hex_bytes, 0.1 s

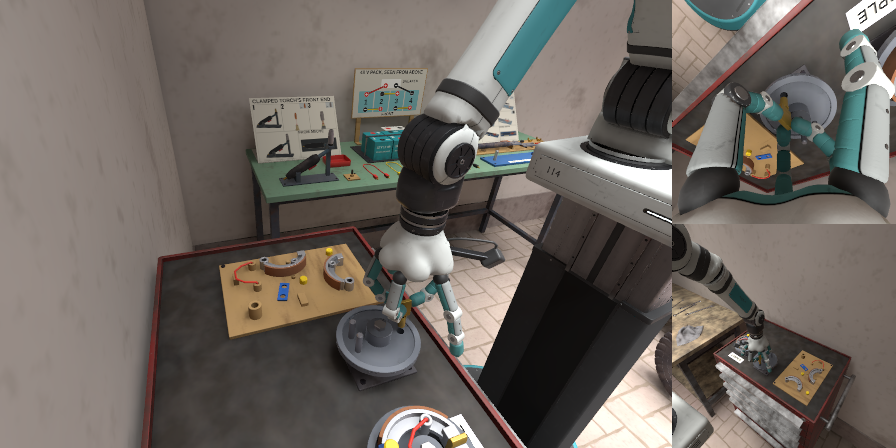R 124 385 393, 0 100 0, -94 0 -35, 16, tips 0 -16 132, 90 -29 145, 10 13 133, -10 13 133, -89 -29 145. Base. Camera 476, 3 52 85, 100 -5 0

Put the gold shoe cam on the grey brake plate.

8077F7802800800800FE2800800800800800800800800800800800800800800800800800800
